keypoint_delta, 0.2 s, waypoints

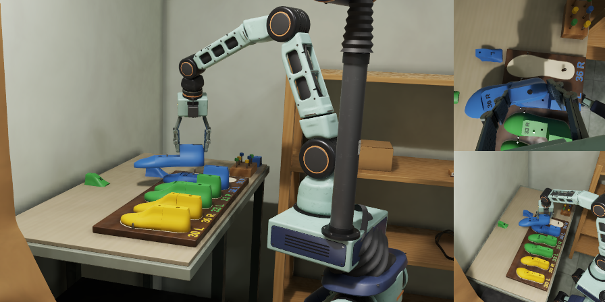R -106 349 1625, -1 96 28, 99 -2 12, 80. Base. Camera 507, 1 22 98, 100 -3 0

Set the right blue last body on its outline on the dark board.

R555496518519497526501499489 B500500500
